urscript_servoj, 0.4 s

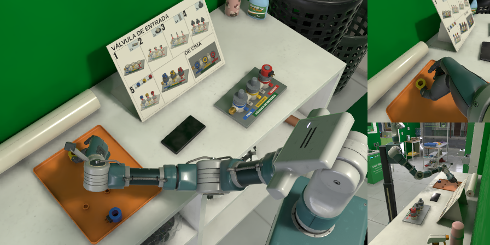R joints 41 2 -32 65 -31 -85 135, 730 -134 979, 72 -2 -69, -5 -100 -2, 34, tips 15 13 124, 15 81 125, 6 43 74, -10 41 66, -21 39 59. Torso joints 812. Base. Camera 147 392 2127, 23 -54 -81, -91 -41 1
servoj([0.7200, 0.0356, -0.5542, 1.1388, -0.5494, -1.4841, 2.3531])
rq_move(166)
set_thumb([0.015, 0.013, 0.124])
set_index([0.015, 0.081, 0.125])
set_middle([0.006, 0.043, 0.074])
set_ring([-0.010, 0.041, 0.066])
set_little([-0.021, 0.039, 0.059])
set_torso([0.812])
set_base([0.000, 0.000, 0.0000])

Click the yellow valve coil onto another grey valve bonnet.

servoj([0.7268, 0.0326, -0.5575, 1.0939, -0.5556, -1.4410, 2.3752])
rq_move(165)
set_base([0.000, 0.000, -0.0002])
